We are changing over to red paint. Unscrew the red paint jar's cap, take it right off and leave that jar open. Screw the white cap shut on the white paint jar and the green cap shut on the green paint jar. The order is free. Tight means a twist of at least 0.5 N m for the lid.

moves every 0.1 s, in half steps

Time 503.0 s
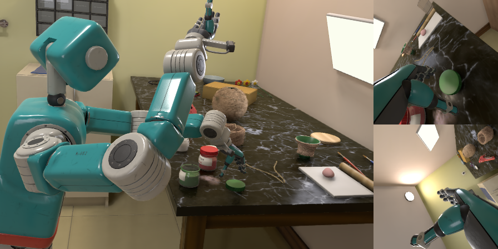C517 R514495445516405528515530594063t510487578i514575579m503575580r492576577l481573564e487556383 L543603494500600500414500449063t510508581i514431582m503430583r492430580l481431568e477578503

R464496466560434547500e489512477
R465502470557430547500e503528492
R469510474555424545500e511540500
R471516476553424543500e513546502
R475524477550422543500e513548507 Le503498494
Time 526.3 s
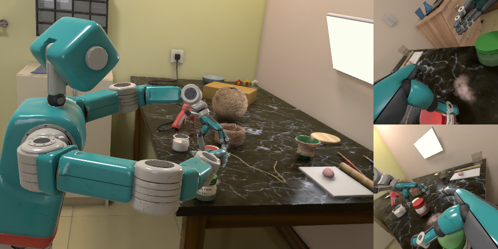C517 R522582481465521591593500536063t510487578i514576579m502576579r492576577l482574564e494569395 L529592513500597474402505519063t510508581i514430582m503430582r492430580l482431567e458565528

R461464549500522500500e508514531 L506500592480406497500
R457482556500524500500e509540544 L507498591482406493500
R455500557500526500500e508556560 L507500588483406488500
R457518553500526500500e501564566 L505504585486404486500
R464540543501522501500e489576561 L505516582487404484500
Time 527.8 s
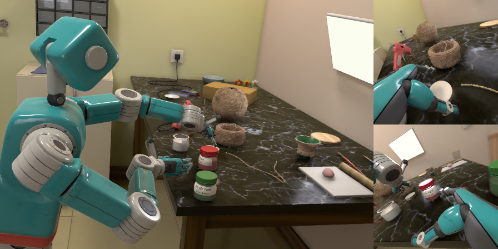C517 R503604510505521598600500495063t510487578i514576578m502576579r492576577l482574564e484603424 L535603560559580510502511401063t510508581i514430582m503430582r492429580l482431567e462570526

R500498497
hold
hold
R501498496 L494496494
L496496493
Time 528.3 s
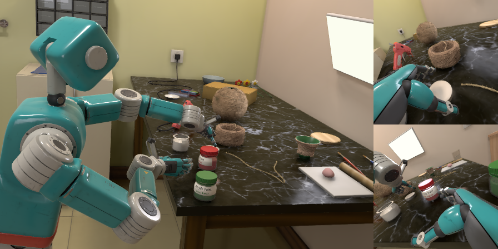C517 R503604509505521598600500495063t510487578i514576578m502576579r492576577l482574564e484603424 L535603559559580510501511401063t510508581i514430582m503430582r492429580l482431567e462570526

hold
hold
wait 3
L496504504
L496512510
L496522513
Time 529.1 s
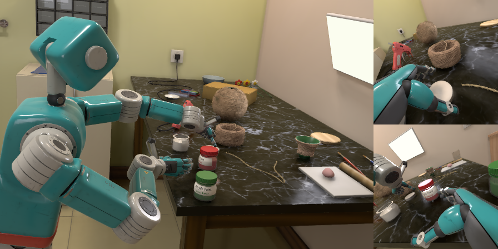C517 R503604509505521598600500495063t510487578i514576578m502576579r492576577l482574564e484603424 L535605561559580510501511401063t510508581i514430582m503430582r492429580l482431567e462571525

L496528513
L494528506500502500500
L494522497500502503500
L493514487498506507500
L492508477497512511500
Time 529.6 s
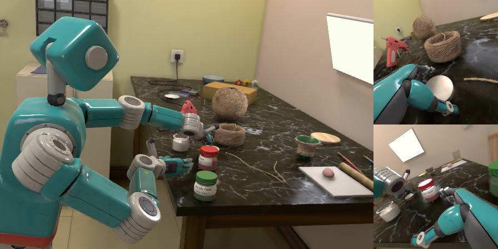C517 R503604509505521598600500495063t510487578i514576578m502576579r492576577l482574564e484603424 L535612562557582508499511401063t510508581i514430582m503430582r492429580l482431567e464575523

L489502472498522518500
L490498470500530525500
L489498472501534530500
L486498474502538531500
L486498477505540531500
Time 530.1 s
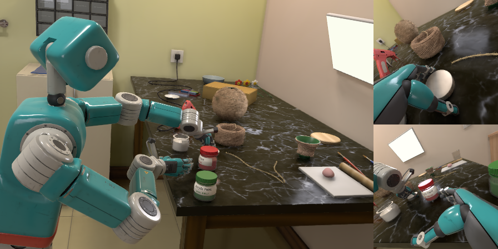C517 R503604509505521598600500495063t510487578i514576578m502576579r492576577l482574564e484603424 L533613556537593495470507405063t510508581i514430582m503430582r492429580l482431567e462573525

L486498480507540530500
L486498483510540530500e510490490
L485496484512540530500
L486496486512538527500
L489498489512534521500
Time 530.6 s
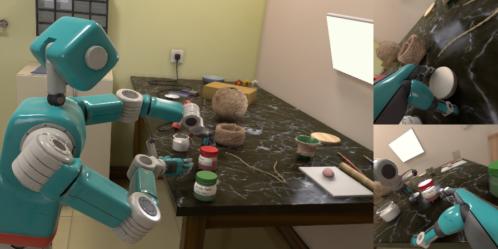C517 R503604509505521598600500495063t510487578i514576578m502576579r492576577l482574564e484603424 L530613552510599495439502421063t510508581i514430582m503430582r492429580l482431567e463570525

L493498493510524516500
L494500497506512509500
L494500497503506503500
hold
hold
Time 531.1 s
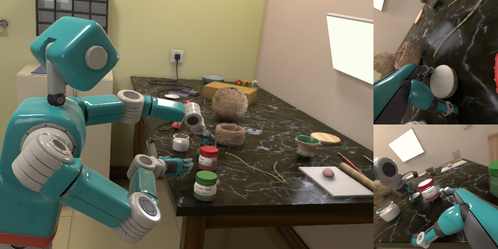C517 R503604509505521598600500495063t510487578i514576578m502576579r492576577l482574564e484603424 L529613552500600500427500431063t510508581i514430582m503430582r492429580l482431567e464571524

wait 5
L499496493
L503496492
L504498493
L504498493
hold
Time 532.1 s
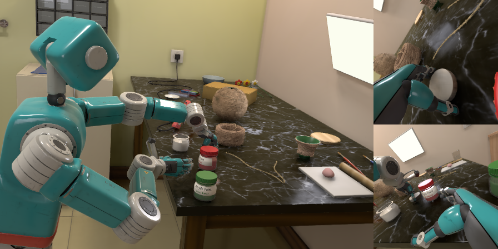C517 R503604509505521598600500495063t510487578i514576578m502576579r492576577l482574564e484603424 L531613552500600500427500431063t510508581i514430582m503430582r492429580l482431567e467572521

hold
hold
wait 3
L492496494
hold
hold
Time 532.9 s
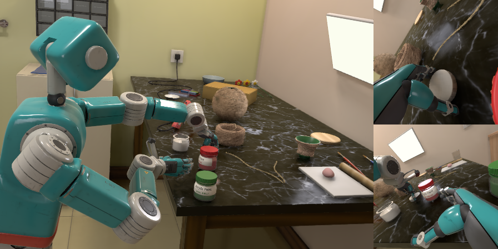C517 R503604509505521598600500495063t510487578i514576578m502576579r492576577l482574564e484603424 L531613552500600500427500431063t510508581i514430582m503430582r492429580l482431567e467571521

hold
Lt500491501i500505501m500506500r500506500l500504502
hold
Li500506501m500506501r500506500
Lt500494500i500505500m500506500r500506500
Lt500495500m500505500r500506500l500508503
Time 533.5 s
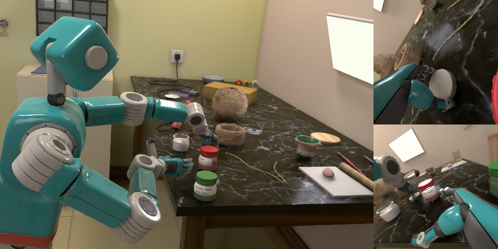C517 R503604509505521598600500495063t510487578i514576578m502576579r492576577l482574564e484603424 L531613552500600500427500431052t510499582i514436583m503437583r492437580l482435569e467571521

Lt500499500i500499500m500505500r500506500l500512503
Lt500492500i500502500m500501500l500505502
Lt500481499i500509501m500503500
Lt501470495i500515500m500507499
Lt501471495i500515501m500509500r500504500
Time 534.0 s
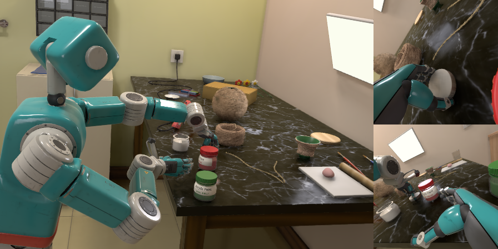C517 R503604509505521598600500495063t510487578i514576578m502576579r492576577l482574564e484603424 L531613552500600500427500431050t510497582i514437583m503437583r491442580l482442572e467571521

L494494494500498500500t502472494i499517500m500511499r501505500l500501500
L492486494r501506500
L486464497500488500500
L479438501501472499500t500472494m501511499
L470418504501456499500
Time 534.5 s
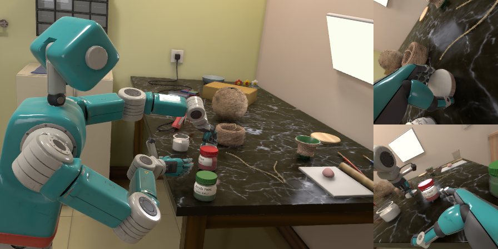C517 R503604509505521598600500495063t510487578i514576578m502576579r492576577l482574564e484603424 L529606552500600500435500424048t512496582i514438583m502438582r491443580l482443572e465567522

L460406508500442500500
L443418513500436500500
L423448522500434500500
L406480530500434500500e457484531
L396504534500434500500e450494535
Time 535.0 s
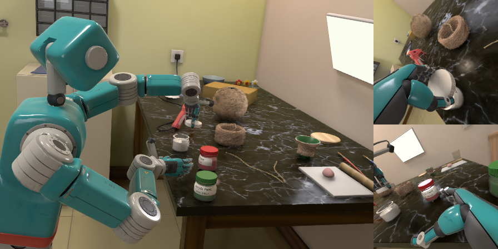C517 R503604509505521598600500495063t510487578i514576578m502576579r492576577l482574564e484603424 L513589558501600500487500401048t511496582i514438583m502438582r491443580l482443572e457558527

L406514530499444501500
L433512520500458500500
L460508511501474501500
L482502501t498472494
hold
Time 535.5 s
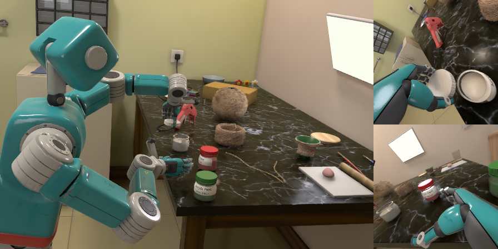C517 R503604509505521598600500495063t510487578i514576578m502576579r492576577l482574564e484603424 L498592564500600500521500402048t511496582i514438583m502438582r491443580l482443572e449559532

L497498497
hold
hold
hold
L500500497t501472494
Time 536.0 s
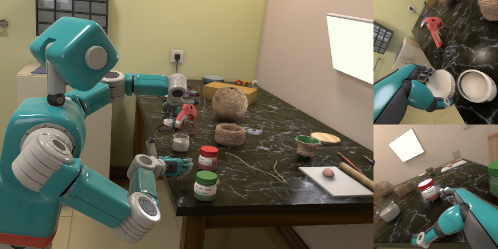C517 R503604509505521598600500495063t510487578i514576578m502576579r492576577l482574564e484603424 L498592564500600500521500402048t509496582i514438583m502438582r491442580l482443572e449559532

L501500499
hold
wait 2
Lt502472494i498515500
hold
hold
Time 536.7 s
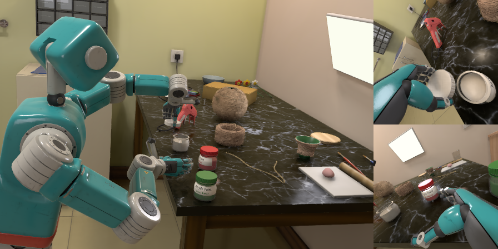C517 R503604509505521598600500495063t510487578i514576578m502576579r492576577l482574564e484603424 L498592564500600500521500402048t510496582i514438583m502438582r491442580l482443572e449559532

L504500493
L514502489
L526506483
L531508481
L527512482
